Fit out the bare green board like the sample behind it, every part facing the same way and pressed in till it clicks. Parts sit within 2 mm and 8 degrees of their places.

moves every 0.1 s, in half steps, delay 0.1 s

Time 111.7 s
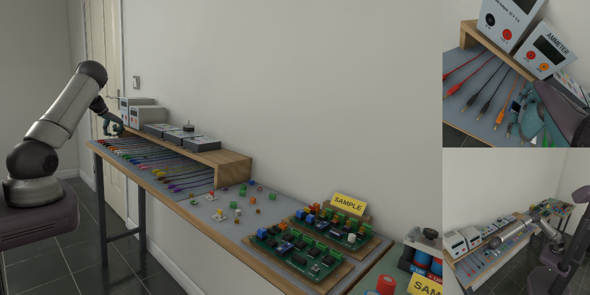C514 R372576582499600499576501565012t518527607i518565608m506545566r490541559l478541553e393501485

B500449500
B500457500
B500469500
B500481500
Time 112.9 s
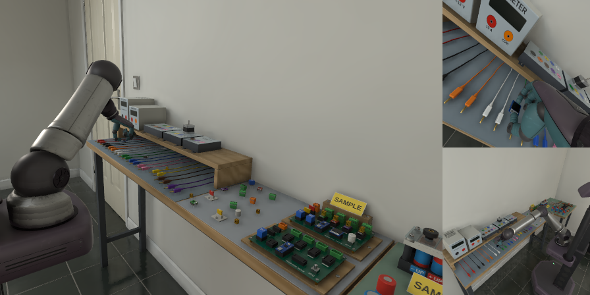C514 R390576561499600499576501565012t518527607i518565608m506545566r490541559l478541553e411501465

R541496448
R570494416
R587496396e549436408
R598498383e545434394
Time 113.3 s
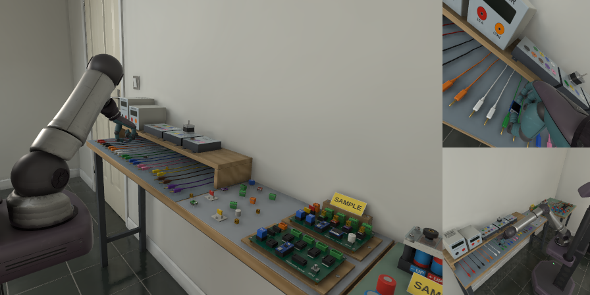C514 R396576554499600500576501565012t518527607i518565608m506545566r490541559l478541553e415496458

R601500375e535436387
R601500375
R599500375
R599502375
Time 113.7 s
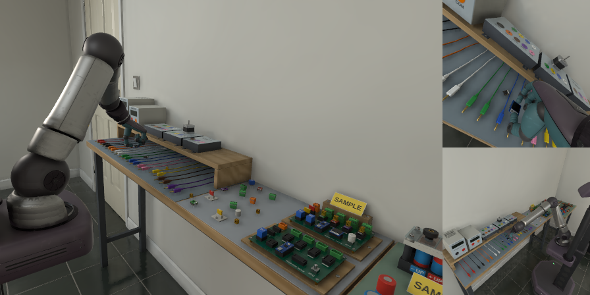C514 R414576533499600500576501565012t518527607i518565608m506545566r490541559l478541553e421484438

R601502375
R601502375
R601500375
R601500375
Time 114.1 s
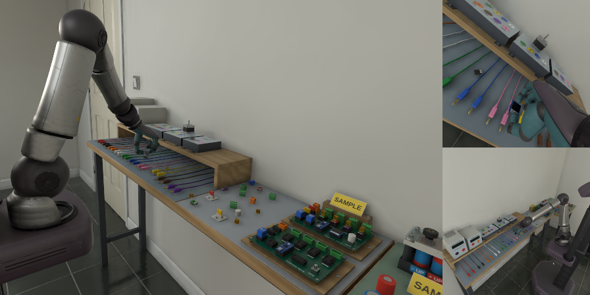C514 R432577512499600500576501565012t518527607i518565608m506545566r490541559l478541553e417476418

R601500375
R601500375
R598500377
R596500383
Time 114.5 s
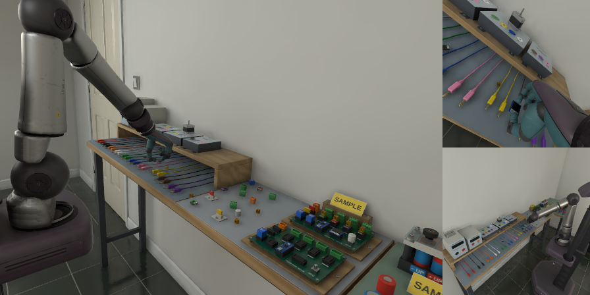C514 R449577490498600500576501565012t518527607i518565608m506545566r490541559l478541553e406472404

R591500386
R589500390
R589500392
R591500390
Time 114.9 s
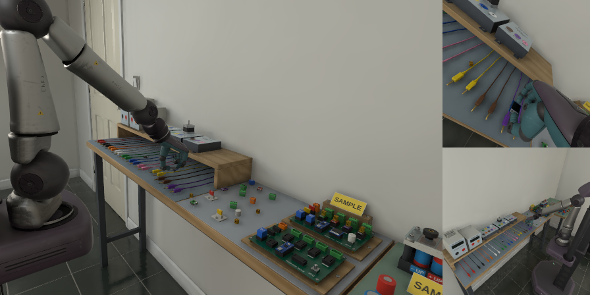C514 R466577470498600500576501565012t518527607i518565608m506545566r490541559l478541553e398472400

R594502385498498500500
R596502379
R598502377
R600500377e560506478
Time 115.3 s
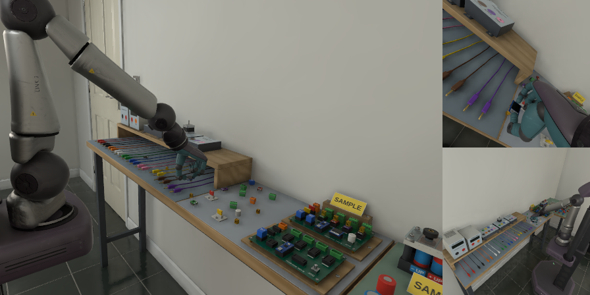C514 R482578450498600499576502565012t518527607i518565608m506545566r490541559l478541553e401472400

R600500377
R601500375
R598502377
R598502377
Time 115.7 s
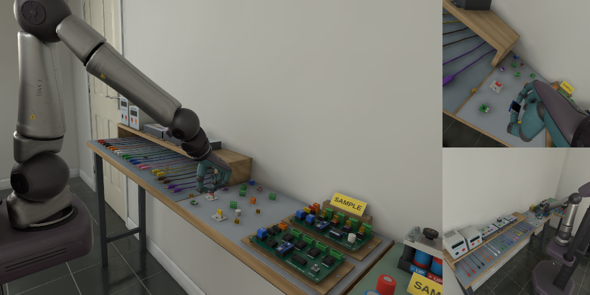C514 R500578429498600499576502565012t518527607i518565608m506545566r490541559l478541553e413473396

R598502377
R600502377
R601502375
R598502377
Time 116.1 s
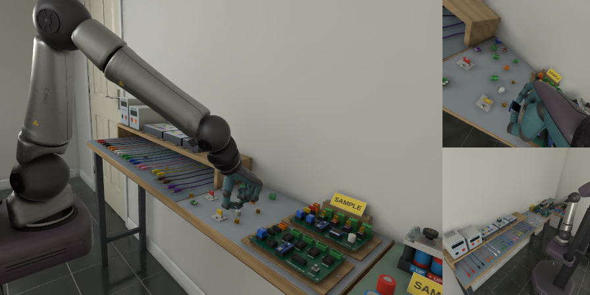C514 R518578407498600499576502566012t518527607i518565608m506545566r490541559l478541553e427478387

R596502379
R589502388
R580504399
R567508414
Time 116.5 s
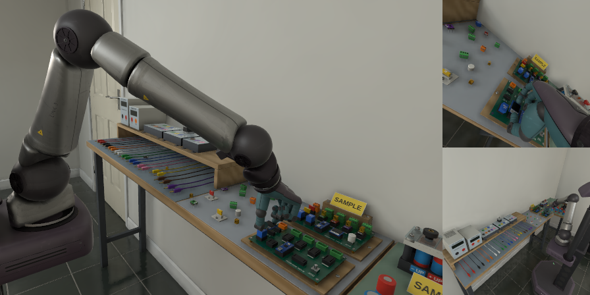C514 R535579386498600499576502566012t518527607i518565608m506545566r490541559l478541553e441486378

R553518433
R537524453
R521524474
R507516489
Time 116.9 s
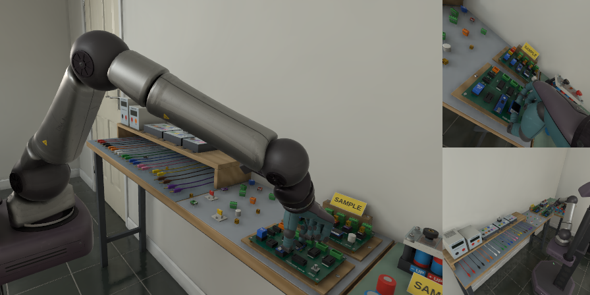C514 R546582373498600499576502566012t518527607i518565608m506545566r490541559l478541553e450495372

R500508496
R498502500500500498500
hold
hold
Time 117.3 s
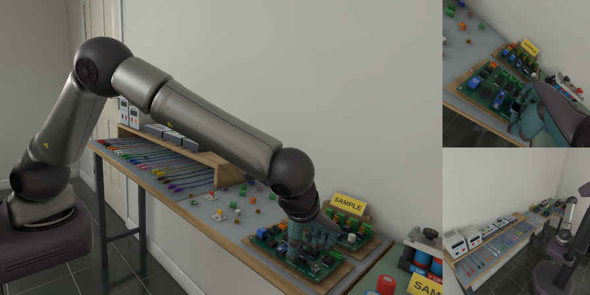C514 R547584371499600499576502565012t518527607i518565608m506545566r490541559l478541553e451496371

hold
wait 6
R496498504
hold
R496498504
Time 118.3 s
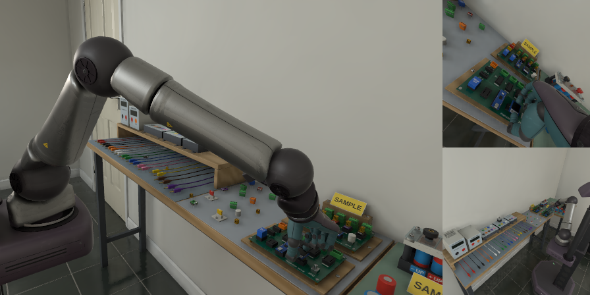C514 R547584372499600499576501565012t518527607i518565608m506545566r490541559l478541553e451496370

hold
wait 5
R496498500494500497500
R496498500488500497500
R496500502488500497500
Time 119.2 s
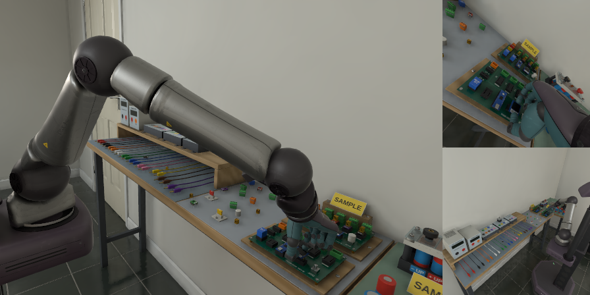C514 R547584372499600498576502565012t518527607i518565608m506545566r490541559l478541553e451496371

hold
R498502500
R498504500
hold
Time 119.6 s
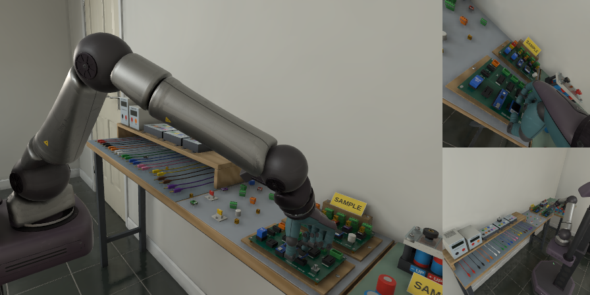C514 R547584372500600493576504565012t518527607i518565608m506545566r490541559l478541553e450494373

hold
R496502502
hold
hold
hold
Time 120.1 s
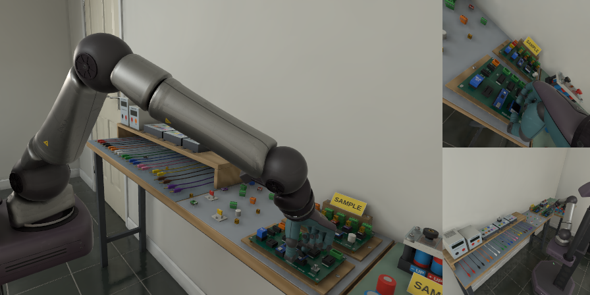C514 R547585372501600493576504565012t518528607i518565608m506545566r490541559l478541553e450495372

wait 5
R498500502501494494500
R500500502503490490500
hold
hold
R500502502
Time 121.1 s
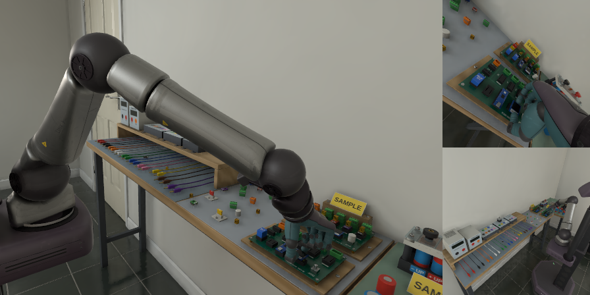C514 R547585372505600494573500568012t518528607i518564608m506545566r490541559l478541553e449495370

R498504502
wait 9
R498506502
hold
R498508500
R498510500
hold
R498512502
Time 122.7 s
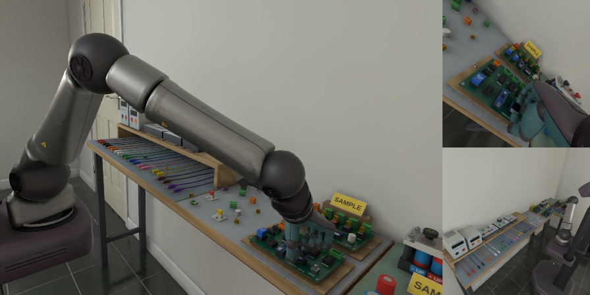C514 R547585372505600495573500569012t518528606i518565607m506545566r490541559l478541553e450495370

hold
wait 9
Rt499503498i500495500
R498512500
R498514500498500502500
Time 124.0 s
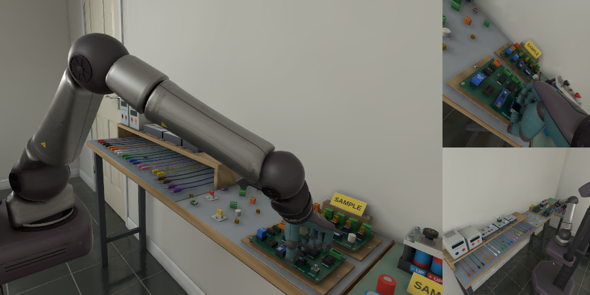C514 R547586372505600495573500568012t517528606i518565607m506545566r490541559l478541553e450495370

R498514500t500502500l501499500
hold
R498514500
hold
hold
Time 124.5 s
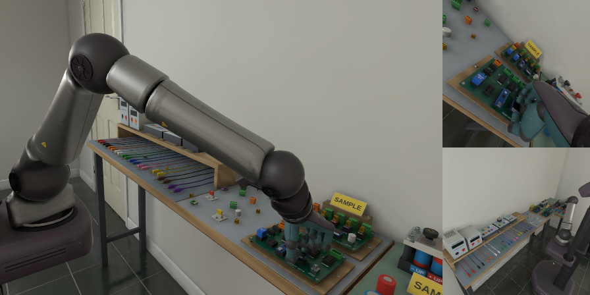C514 R547586372505600494573500569011t517529604i517566608m506545566r490541559l479540553e450495370

hold
hold
Rt500501501i501493497
hold
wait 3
